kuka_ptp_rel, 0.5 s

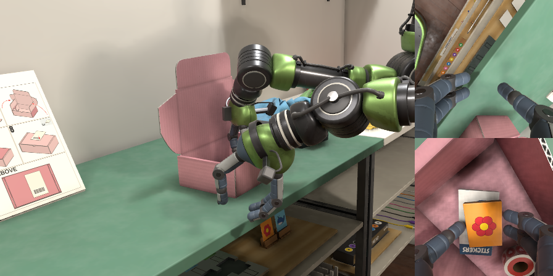R joints -32 3 100 -37 -88 -113, 472 -51 850, 0 0 -100, -79 61 0, 52, tips 0 -35 145, 12 35 147, -12 34 146. L joints 1 -46 130 -32 -21 -133, 335 242 878, 47 -4 -88, 83 37 42, 38, tips 0 28 146, 12 -27 147, -12 -27 146. Torso joints 664. Base. Camera -4 892 1189, 50 -83 -26, -86 -50 -6

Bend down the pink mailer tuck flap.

R: PTP_REL {A1 0.01, A2 0.14, A3 0.38, A4 0.01, A5 -0.41, A6 -0.32}
R: GRIP(58.0)
L: PTP_REL {A1 0.10, A2 -0.10, A3 0.57, A4 0.81, A5 -0.35, A6 -0.88}
L: GRIP(37.8)
SET_torso({t1 8.4})
